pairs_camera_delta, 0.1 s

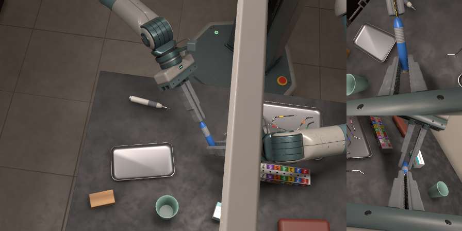R 71 4 1271, 44 86 26, -56 49 -67, 4. L 118 92 1294, -60 6 80, 67 -50 55, 17. Camera 1326, 5 -41 -91

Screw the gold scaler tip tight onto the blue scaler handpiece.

R: position x=+0 y=-1 z=+0 rotation rx=+5.6 ry=+10.3 rz=+3.0 grip=-4 | L: position x=+0 y=+0 z=+0 rotation rx=+0.2 ry=-0.2 rz=-0.3 grip=-16
